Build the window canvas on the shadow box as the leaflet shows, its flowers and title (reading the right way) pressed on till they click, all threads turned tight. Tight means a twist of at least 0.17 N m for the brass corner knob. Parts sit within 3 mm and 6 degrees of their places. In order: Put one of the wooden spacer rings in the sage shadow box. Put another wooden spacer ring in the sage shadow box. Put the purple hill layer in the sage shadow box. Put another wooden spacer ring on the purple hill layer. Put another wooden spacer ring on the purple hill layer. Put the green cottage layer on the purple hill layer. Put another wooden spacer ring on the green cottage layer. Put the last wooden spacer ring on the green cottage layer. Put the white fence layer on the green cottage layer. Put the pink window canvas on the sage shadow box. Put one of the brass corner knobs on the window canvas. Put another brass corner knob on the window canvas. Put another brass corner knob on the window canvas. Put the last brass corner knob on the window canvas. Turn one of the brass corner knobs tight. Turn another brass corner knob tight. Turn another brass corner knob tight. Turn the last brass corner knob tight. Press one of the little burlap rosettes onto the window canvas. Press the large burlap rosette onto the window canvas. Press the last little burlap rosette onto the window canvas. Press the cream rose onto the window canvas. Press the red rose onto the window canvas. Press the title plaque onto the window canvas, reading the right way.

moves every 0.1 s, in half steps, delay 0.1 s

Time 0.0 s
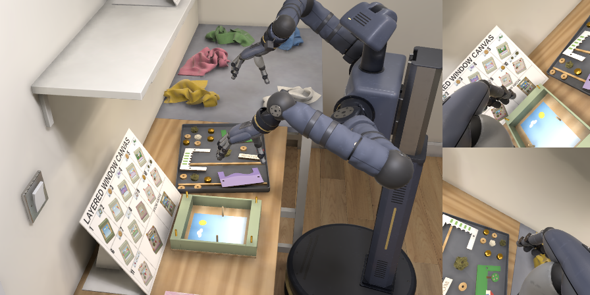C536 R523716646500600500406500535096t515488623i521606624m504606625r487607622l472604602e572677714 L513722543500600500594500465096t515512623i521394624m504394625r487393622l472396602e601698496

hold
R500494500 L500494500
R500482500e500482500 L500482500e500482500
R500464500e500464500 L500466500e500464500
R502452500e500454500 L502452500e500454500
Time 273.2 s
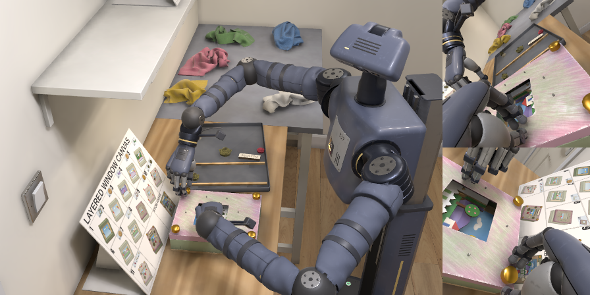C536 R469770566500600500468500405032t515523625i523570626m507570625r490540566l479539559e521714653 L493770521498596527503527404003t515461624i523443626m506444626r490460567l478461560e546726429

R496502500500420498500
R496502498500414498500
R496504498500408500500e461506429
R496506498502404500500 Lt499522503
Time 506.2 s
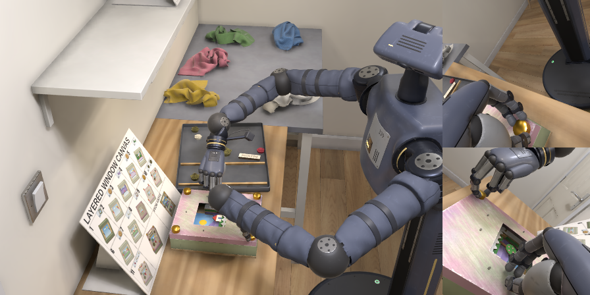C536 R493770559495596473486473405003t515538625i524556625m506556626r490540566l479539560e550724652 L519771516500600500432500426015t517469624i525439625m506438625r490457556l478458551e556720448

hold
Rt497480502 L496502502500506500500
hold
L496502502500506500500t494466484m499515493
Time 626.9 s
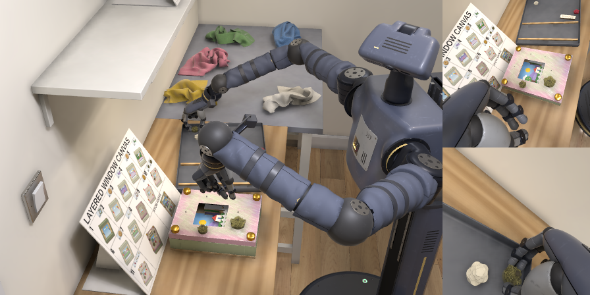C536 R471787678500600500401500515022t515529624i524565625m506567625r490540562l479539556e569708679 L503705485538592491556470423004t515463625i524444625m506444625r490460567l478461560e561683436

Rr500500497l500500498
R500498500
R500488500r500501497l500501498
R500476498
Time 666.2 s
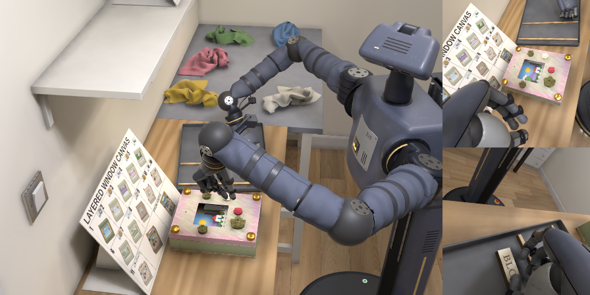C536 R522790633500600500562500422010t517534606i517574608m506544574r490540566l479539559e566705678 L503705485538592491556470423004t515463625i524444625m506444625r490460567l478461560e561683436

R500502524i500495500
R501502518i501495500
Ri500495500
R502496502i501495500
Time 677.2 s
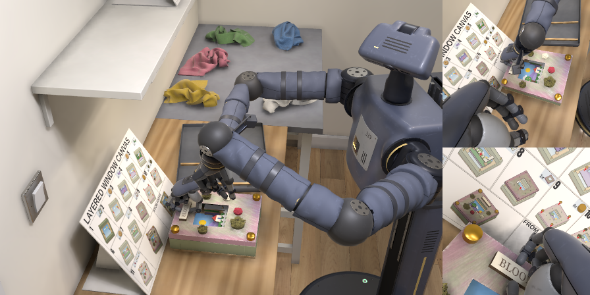C536 R470775543501600499401501515015t518526607i518567608m506545563r490542556l478542551e520706615 L503706485538592491556470423004t515463625i524444625m506444625r490460567l478461560e561683435

Rm500499508r500498507l501498506
Rm500500506l500500503
Rm500501504r500499505l500500503
Rr500500502l500500502
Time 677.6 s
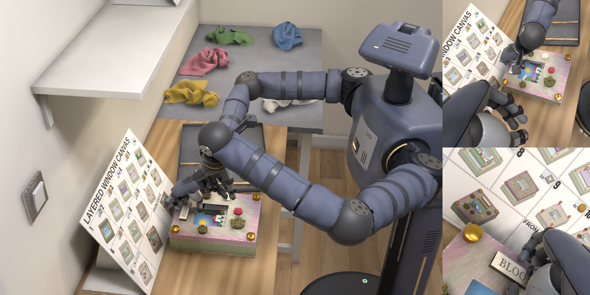C536 R470775543501600499401501515019t517523606i517571607m506543571r490540563l478540556e520706615 L503705485538592491556470423004t515463625i524444625m506444625r490460567l478461560e561683435

R500498500m500500501r500500502
R500490500m500500501
R500484500l501500501e500484502
R500486500
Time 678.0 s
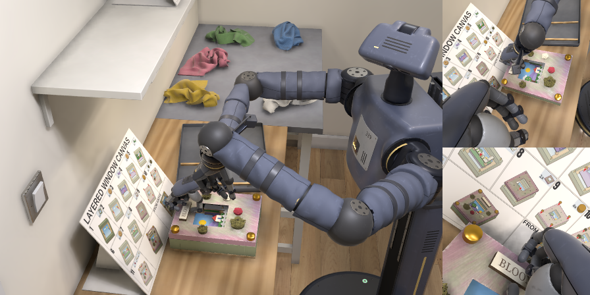C536 R470774543501600499401501515019t517523606i517571607m506543574r490540566l478540558e520706615 L503706485538592491556470423004t515463625i524444625m506444625r490460567l478461560e561683435

R500490500l500499501
Rl500499501
hold
hold
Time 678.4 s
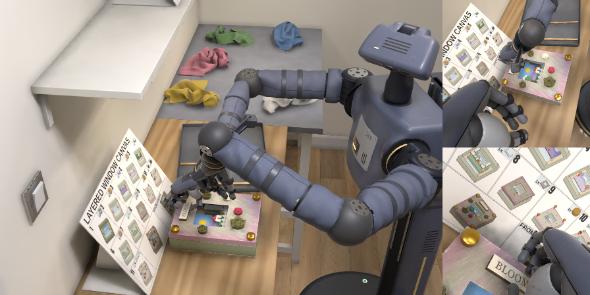C536 R470772543501600499401501515019t517523606i517571607m506544574r490540566l479539560e520704615 L503705485538592491556470423004t515463625i524444625m506444625r490460567l478461560e561683436

hold
R514500499
R526500496
R533500494
R530500496
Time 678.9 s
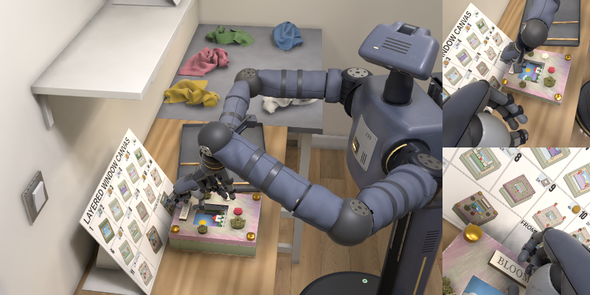C536 R472772543501600499401501514019t517523606i517571607m506544574r490540566l479539560e520704616 L503706485538592491556470423004t515463625i524444625m506444625r490460567l478461560e561683436

R518504497
R506510498
R500514500
R500514500
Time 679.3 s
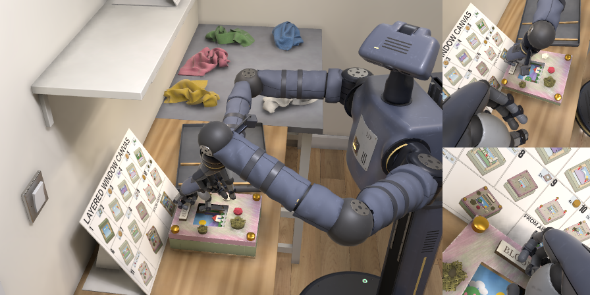C536 R476773542501600499401501515019t517523606i517571607m506544574r490540566l479539560e520705616 L503705485538592491556470423004t515463625i524444625m506444625r490460567l478461560e561683436

R502516500500500500500
R502520500i500501502
R502524500
R502528500i499501504
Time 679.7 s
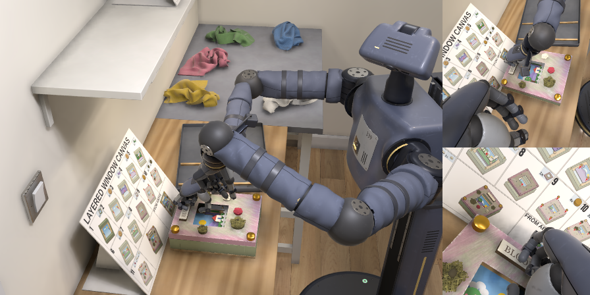C536 R476774542499600498401499515018t517523606i517570605m506544574r490540566l479539560e520706616 L503705485537592491556470423004t515463625i524444625m506444625r490460567l478461560e561683436

Ri499502505
hold
Ri499504506
hold
Rt500496501i498510506 Lt500504499i500496500m500495500
R504514500t498488506i496522512 Lt500512499i500487500m500487500
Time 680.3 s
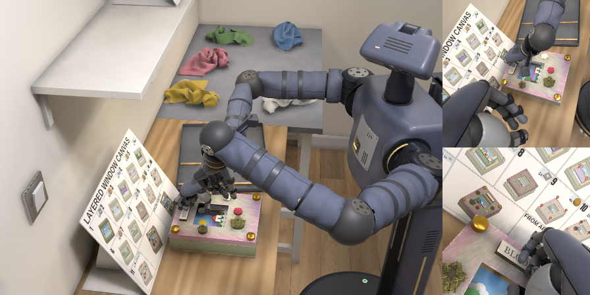C536 R476774543498600498401498515018t517523606i517568605m506544574r490540566l479539560e520706616 L503705485537592491556470423004t515463625i524444625m506444625r490460567l478461560e561683436

R504500500t498487509i497523513e500492500 Lt500520500i500480500m500480500
R500490502i497523511e500484500 Lt500524500i500477500m500477500e502496498
R496486506t499496504i499523507
R503474516500492496500t500499501i499518502
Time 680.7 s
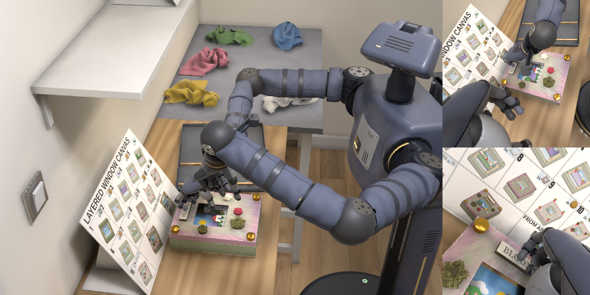C536 R477771542499600498401499514037t515510614i515580616m506544574r490540566l479539560e520704616 L504705485537592491556470423043t515482624i524424625m506424625r490460567l478461560e561682435

R514456529498484496500t499500500i500502499
R530438550496472496500t501500500i500491498
R541432565494462496500i500489498e534462607
R545430572494458494500e547462618
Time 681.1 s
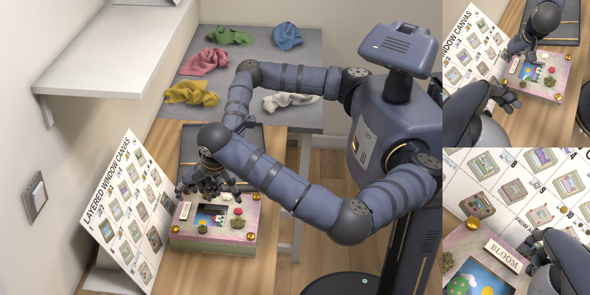C536 R480763548502600497400502503043t514509615i515592618m506544574r490540566l479539560e522699627 L502706485538592491556470423060t515491624i524416625m506416625r490460567l478461560e561682435

R545430572494458494500e556468610
R545430572494456494500e564474605
R545428572497456492500
R545428572497456492500
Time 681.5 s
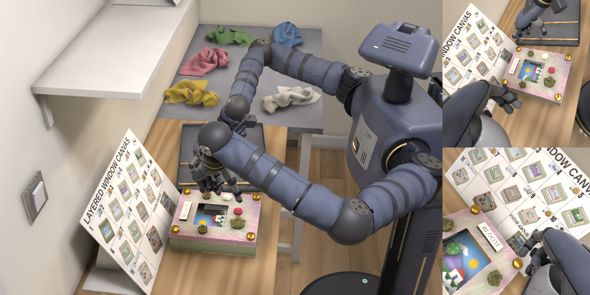C536 R490748563506600495404505472040t515509615i514585616m506544574r490540566l479539560e534692650 L502706485538592491556470423060t515491624i524416625m506416625r490460567l478461560e561682435

R545428572497456492500
R545430572499456492500
R545430572499456492500
R543432569499458492500
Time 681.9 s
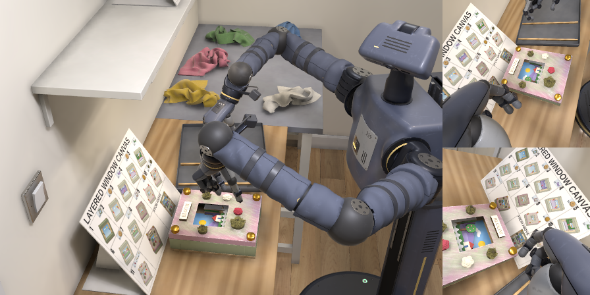C536 R500733578513599496418508444040t515509615i514585616m506544574r490540566l479539560e549690666 L503705485538592491556470423060t515491624i524416625m506416625r490460567l478461560e561682435

R541434563499460492500
R532446551501468492500
R523462536500476494500
R511480519
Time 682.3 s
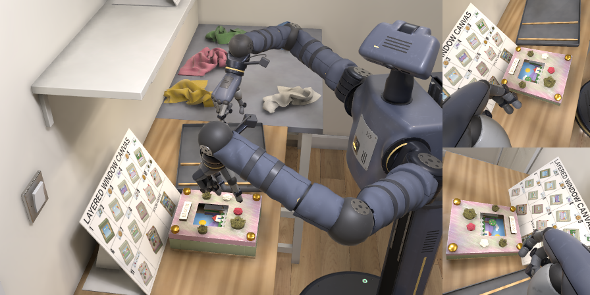C536 R508720591518598499437511423040t515509615i514585616m506544574r490540566l479539560e559691673 L503705485538592491556470423060t515491624i524416625m506416625r490460567l478461560e561682435

R504494506
hold
R500500500500500498500
hold
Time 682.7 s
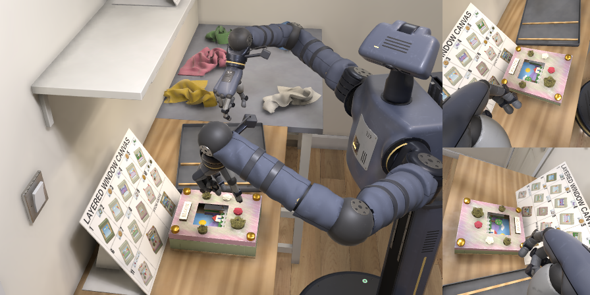C536 R510717594519598500441512420040t515509615i514585616m506544574r490540566l479539560e560691674 L503705485538592491556470423060t515491624i524416625m506416625r490460567l478461560e561682435

hold
hold
hold
hold
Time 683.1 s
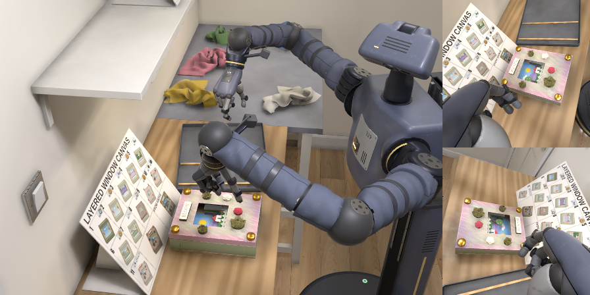C536 R510717594520598500441512420040t515509615i514585616m506544574r490540566l479539560e560691674 L503705485538592491556470423060t515491624i524416625m506416625r490460567l478461560e561682435

hold
hold
hold
hold
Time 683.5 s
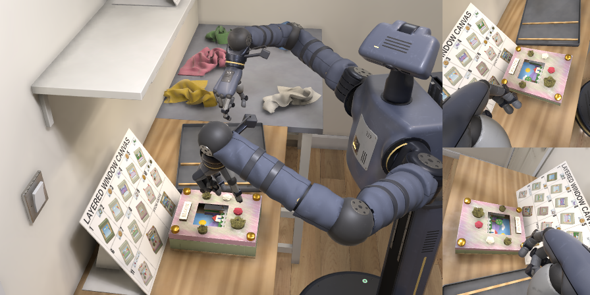C536 R510717594520598500441512420040t515509615i514585616m506544574r490540566l479539560e560691674 L503705485538592491556470423060t515491624i524416625m506416625r490460567l478461560e561682435

hold
hold
hold
hold
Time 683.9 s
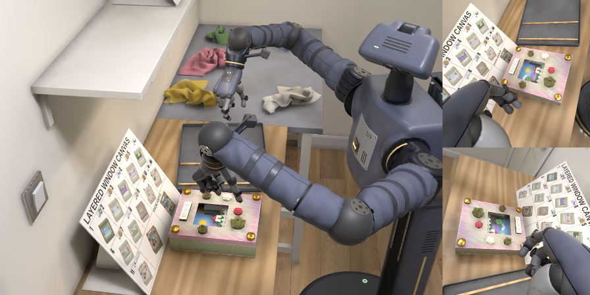C536 R510717594520598500441512420040t515509615i514585616m506544574r490540566l479539560e560691674 L503705485538592491556470423060t515491624i524416625m506416625r490460567l478461560e561682435

done
